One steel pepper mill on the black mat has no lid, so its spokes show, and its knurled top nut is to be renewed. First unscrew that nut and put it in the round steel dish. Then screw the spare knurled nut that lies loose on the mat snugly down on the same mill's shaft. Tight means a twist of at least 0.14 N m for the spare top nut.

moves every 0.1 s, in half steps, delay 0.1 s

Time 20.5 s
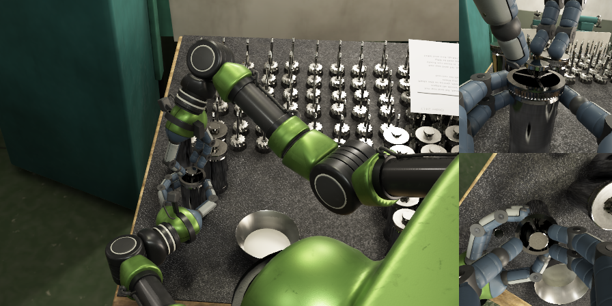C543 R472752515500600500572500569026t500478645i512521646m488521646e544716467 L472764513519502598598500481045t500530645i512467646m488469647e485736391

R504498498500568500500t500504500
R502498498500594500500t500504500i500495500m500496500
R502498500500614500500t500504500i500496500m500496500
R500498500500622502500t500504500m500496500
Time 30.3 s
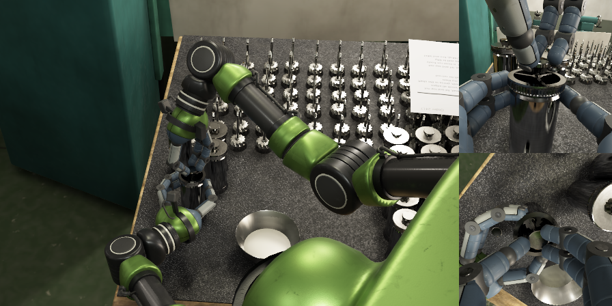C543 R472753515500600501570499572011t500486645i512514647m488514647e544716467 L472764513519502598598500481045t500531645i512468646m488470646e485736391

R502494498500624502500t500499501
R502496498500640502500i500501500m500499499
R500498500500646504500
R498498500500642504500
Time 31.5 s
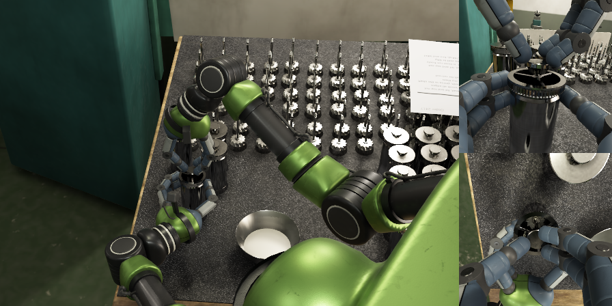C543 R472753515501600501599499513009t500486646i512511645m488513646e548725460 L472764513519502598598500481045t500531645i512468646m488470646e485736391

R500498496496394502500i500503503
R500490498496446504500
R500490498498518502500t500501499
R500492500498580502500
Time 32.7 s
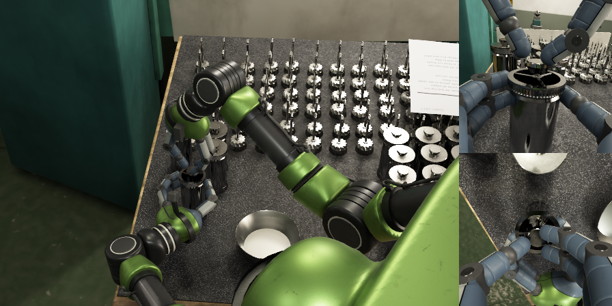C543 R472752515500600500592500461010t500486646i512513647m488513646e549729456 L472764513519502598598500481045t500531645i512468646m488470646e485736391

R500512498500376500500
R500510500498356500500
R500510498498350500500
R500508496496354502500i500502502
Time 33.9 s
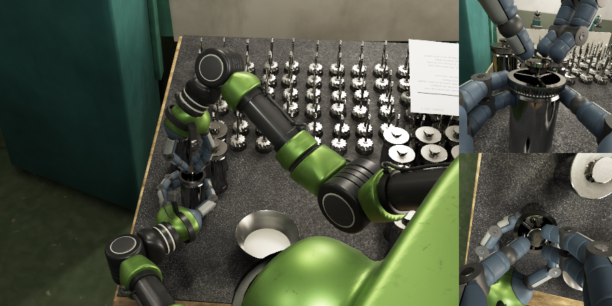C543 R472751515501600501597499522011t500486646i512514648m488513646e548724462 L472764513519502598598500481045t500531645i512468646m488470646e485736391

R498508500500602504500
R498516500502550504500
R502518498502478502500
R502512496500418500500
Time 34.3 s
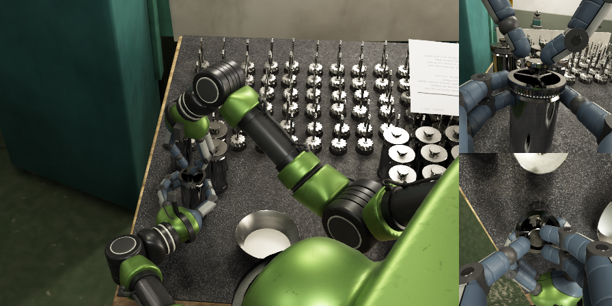C543 R472752515500600500592500462010t500486646i512513646m488513646e549729456 L472764513519502598598500481045t500531645i512468646m488470646e485736391

R502512498500376498500i500500501
R500510500498356500500i500501502
R500508498498350500500
R500508496496354502500i500502503
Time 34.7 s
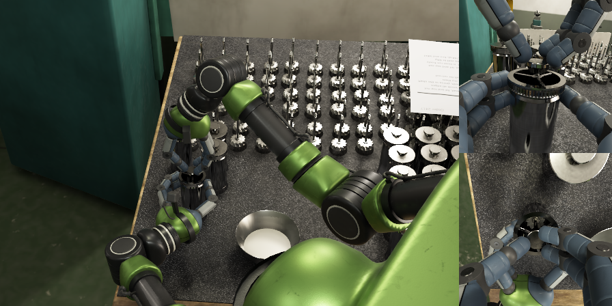C543 R472753515501600501599498513009t500486646i512511645m488513646e548725460 L472764513519502598598500481045t500531645i512467646m488470646e485735391

R500508496496392504500
Ri500503503
Rt500501499i500503503
Ri500503503
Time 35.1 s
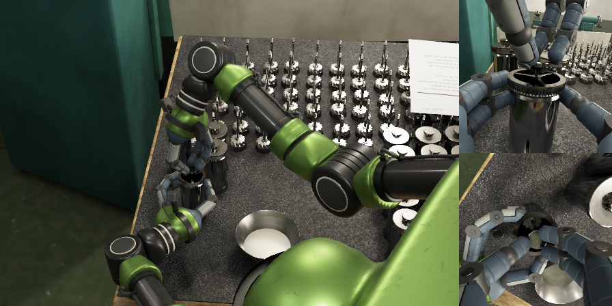C543 R472752515500600501572499570010t500486646i512512646m488513646e544716467 L472764513519502598598500481045t500531645i512467646m488470646e485736391

hold
R500512498498496500500
Ri500504502
hold
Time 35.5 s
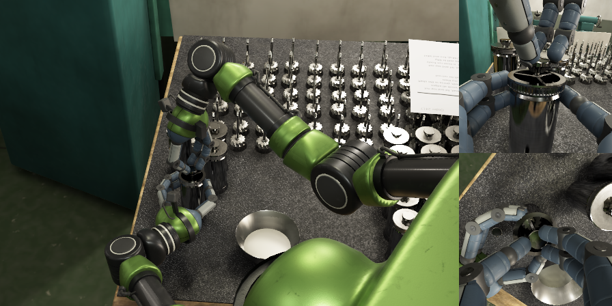C543 R472752515500600501569499572009t500487645i512512646m488513646e544716467 L472764513519502598598500481045t500531645i512467646m488470646e485736391

R500512496
R500510496498500500500t500491500i500514502m500509500
R500510496496502500500t500491501i500515502m500510500
Ri500516502m500510500
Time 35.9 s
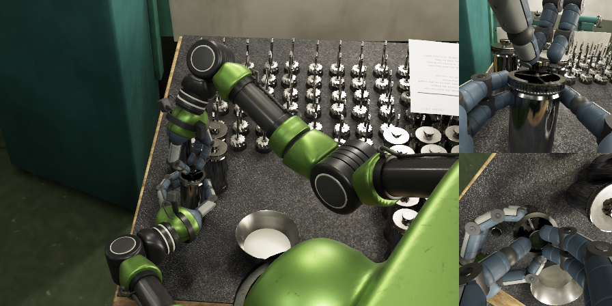C543 R472752515500600502569499572012t500485645i512514646m488515647e544715467 L472764513519502598598500481045t500531645i512468646m488470646e485736391

R504508498498502500500i500514502m500503500
R504504498498500500500i500513503
R504492498498496502500t500499500i500506501
R502476498i500495499m500499500
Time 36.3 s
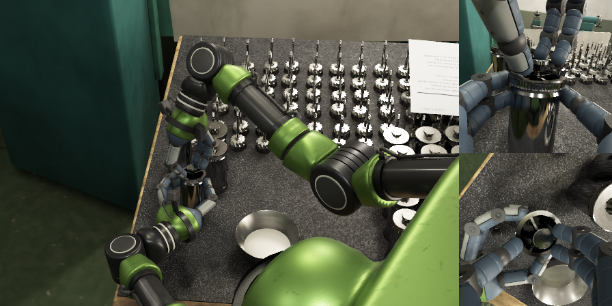C543 R472754515501600501570499571031t500478646i512529648m488523647e544716467 L472764514519502598598500481045t500531645i512468646m488470646e485736391

R502470498i500492499
R502474498500498500500i500493499
hold
hold
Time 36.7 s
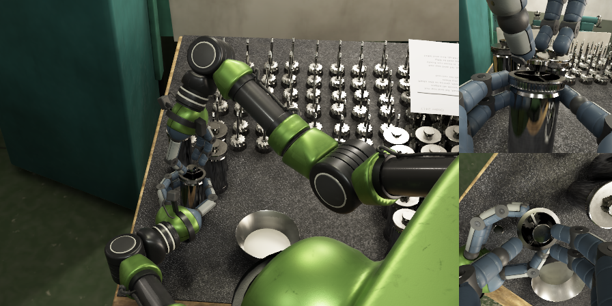C543 R472750515500600500569500572028t500477646i512523647m488522647e544715468 L472764513519502598598500481045t500531645i512468646m488470646e485736391

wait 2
Lt500479494i500518495m500517496
L504504498t500493499i500506499m500506499
Lt500501500i500499500m500499500
L504504496t500502500i500498500m500498500
L500504486t500503500i500497500m500497500
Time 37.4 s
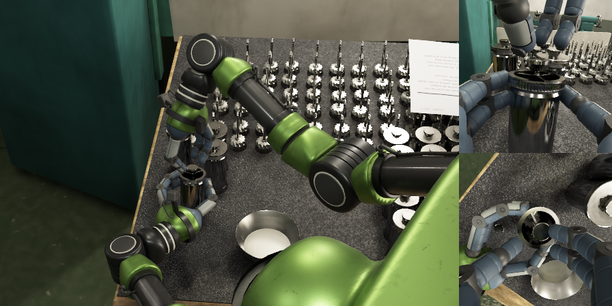C543 R472749515500600500569500573027t500477646i512522647m488522647e544715468 L472764513519502598598500481047t500532645i512466646m488469646e485736391

L497502476t500504500i500496500m500496500
L493498466t500512500i500488500m500489500
L491498464i500492500
L493496472t500508500
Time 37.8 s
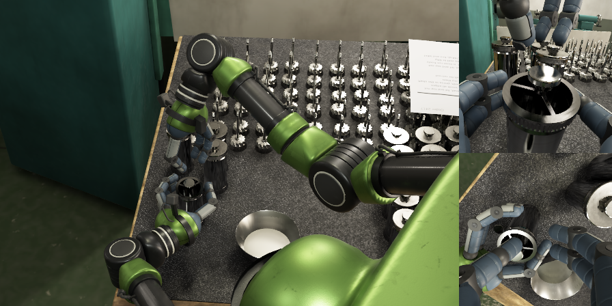C543 R472749515500600500569500573027t500477646i512522647m488522647e544715468 L472765511519502598598500481057t500537645i512461646m488464646e486738388

Li500499500
hold
hold
hold
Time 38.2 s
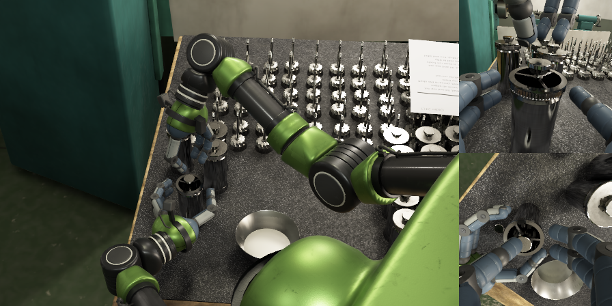C543 R472749515500600500569500573027t500477646i512522647m488522647e544715468 L471764508519502598598500481071t500545645i512456646m488457646e487739385

hold
L502496498t500495500i500505500m500506500
L504496498
Lt500495500i500505500
L504500498t500495500i500505500m500505500
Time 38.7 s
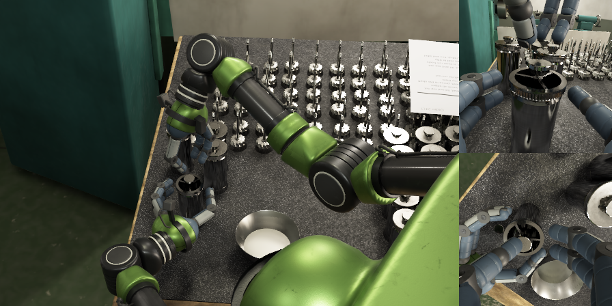C543 R472749515500600500569500573027t500477646i512522647m488522647e544715468 L471764508519502598598500481064t500541645i512460646m488461646e487740385

L502502498t500495500i500505500m500505500
Lt500495500i500505500
Lt500495500i500505500m500505500
Lt500495500i500505500
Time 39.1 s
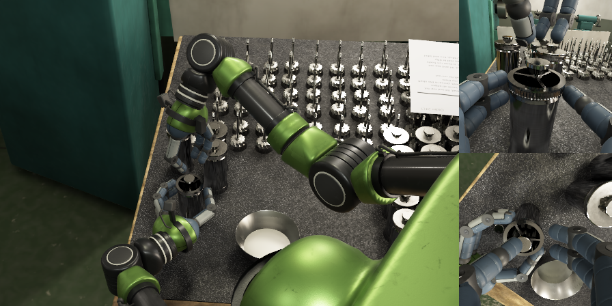C543 R472749515500600500569500573027t500477646i512522647m488522647e544715468 L471765508519502598598500481053t500536645i512465646m488466646e487740385

Lt500495500i500500501m500504500
Lt500499500i500499500m500504500
Lt500496499i500504499m500502500
L502500498t500485496i500513497m500510498
L502502498t500475492i500520496m500519496
Lt500472490i500522495m500522494
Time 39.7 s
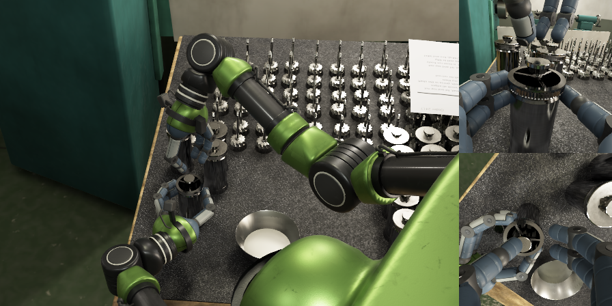C543 R472749515500600500569500573027t500477646i512522647m488522647e544715468 L471765508519502598598500481046t500531645i512467646m488469646e487739385

L500502498i500523494m500522494
R500498498
Li500523495
hold
L500502498500500500500
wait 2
R497510476
R493520458
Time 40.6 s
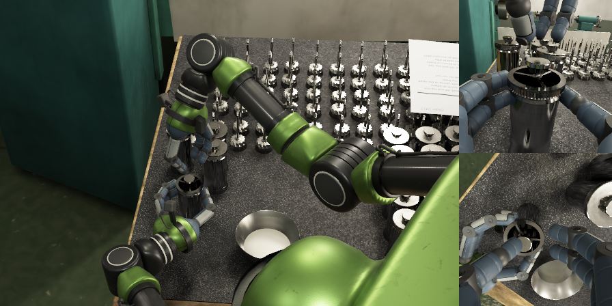C543 R472749515500600500569500573027t500477646i512522647m488522647e543715468 L471765508519501598598500481045t500531644i512467646m488470646e487739385

R491520458
R495512472
hold
hold
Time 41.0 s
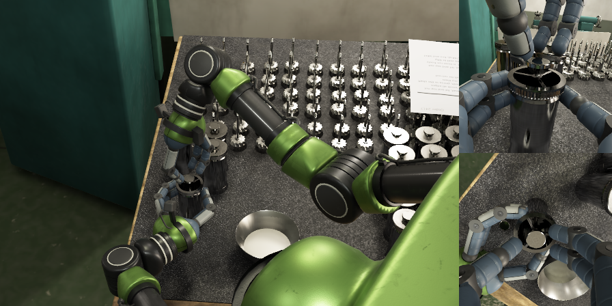C543 R471752509500600501569500573027t500477646i512522647m488522647e544719464 L471765508519501598598500481045t500531644i512467646m488470646e487739385

hold
hold
R502498500500514500500t500506500i500494500m500495500
R502496500500534500500
R502498500500568500500i500494500m500495500
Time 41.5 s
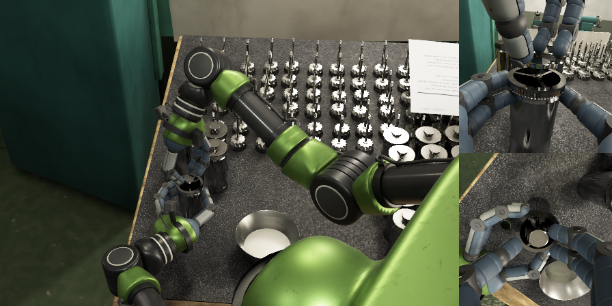C543 R471752509500600500570500572026t500478646i512521647m488521647e544719464 L471765508519501598598500481045t500531644i512467646m488470646e487739385

R502498500500598500500t500505500i500494500m500495500
R502498500500620500500t500501500i500499500m500499500
R500498500500628502500t500507498i500495498m500496499
R500498500502632502500t500501500i500498500m500497500
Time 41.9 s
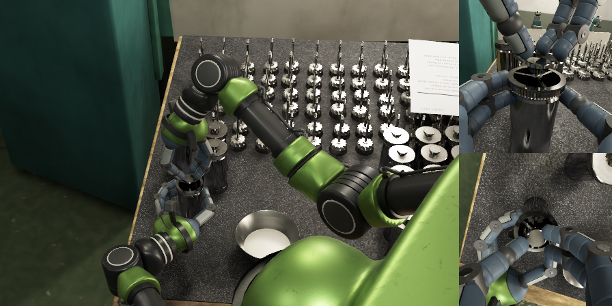C543 R471752509501600500594499533013t500485646i512514647m488516647e547725460 L471765508519501598598500481045t500531644i512467646m488470646e487739385

R500498500502624502500t500505498i500496499m500497499
R498498498502590502500t500507497i500493498m500494498
R498498498502552502500t500499500i500501500m500500501
R500508498m500501501
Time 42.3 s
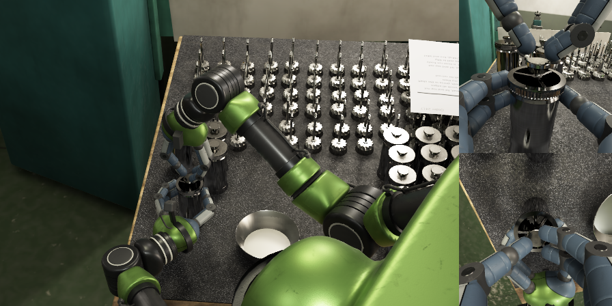C543 R471752510500600500594500466005t500489644i512511646m488512646e549730453 L471765508519501598598500481045t500531644i512467646m488470646e487739385

R500516500500498500500t500495502
R502516498500454500500
R502512498500408500500
R502512498500374500500
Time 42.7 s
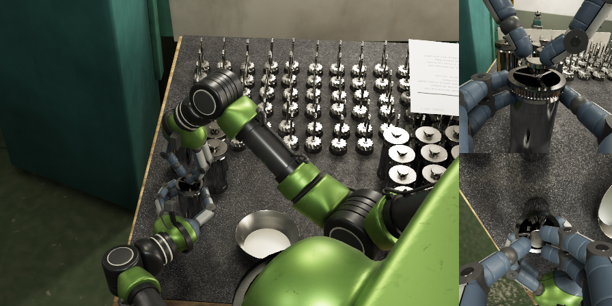C543 R471753509500600500593500463009t500487645i512512645m488513647e549731452 L471765508519501598598500481045t500531644i512467646m488469646e487739385

R500510498498358500500i500502502
R500510498498350500500i500503503
R500508498498356502500
R500500498496394502500i500504504
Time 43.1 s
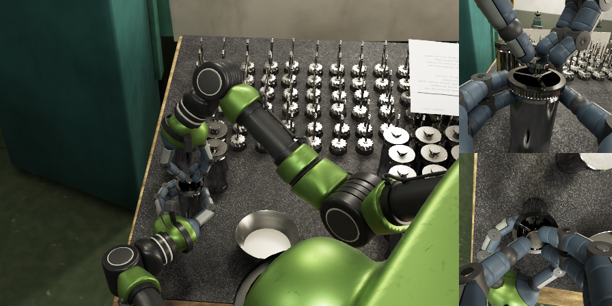C543 R471753509502600501594498534008t500486645i512511644m488513647e547725459 L471765508519502598598500481045t500530644i512467646m488469646e486739386

R500492498496446502500i500505504
R500490498498520502500t500500501i500506504
R500494500498580502500i500506503
R502496500500622502500i500503501
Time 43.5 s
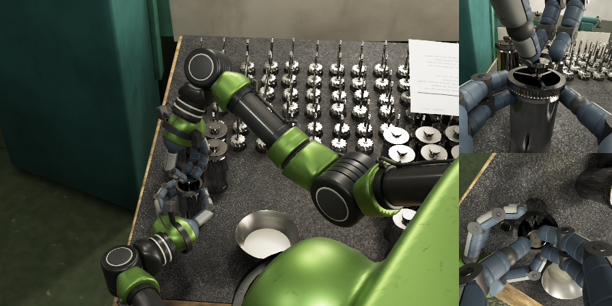C543 R471752509501600501574499567009t500486645i512512647m488513647e544720463 L471765508519501598598500481045t500530644i512467646m488469646e486739385

R502496500500640502500i500499499 L504504498
R500496500500646502500t500500499i500498498
R500498500500640504500i500498498
R498506500502602504500
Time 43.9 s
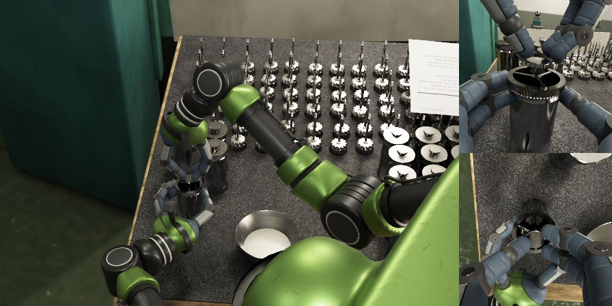C543 R471752509501600500600499502010t500486646i512514648m488513647e549728456 L471765507519501598598500481045t500530644i512467646m488469646e486739385

R500516500502550502500
R500516498502478500500
R502510498500416500500
R502508498500376500500
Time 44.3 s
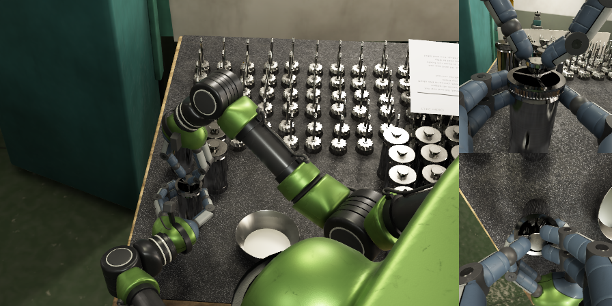C543 R471753509500600500595500469010t500486645i512513646m488513646e549730454 L471765507519501598598500481045t500530644i512467646m488469646e486739385

R502508500500356500500t500500501
R502506498498350500500
R502506498498356502500t500504499i500497499m500499500
R504506498496394502500t500505498i500496499m500498500
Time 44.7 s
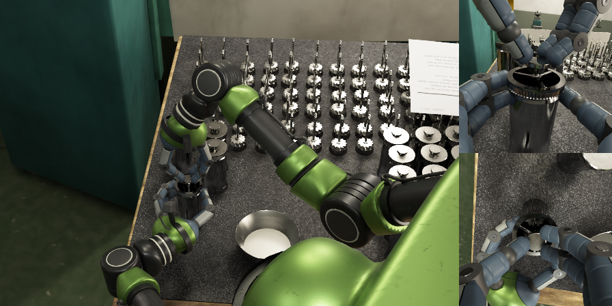C543 R471753509501600501594498534010t500485646i512513646m488512646e547725459 L471765507519501598598500481045t500530644i512467647m488469646e486739385

R504506498496438502500
R504506498498472502500
hold
Rt500503499i500499500 Lt500474492i500523494m500523493
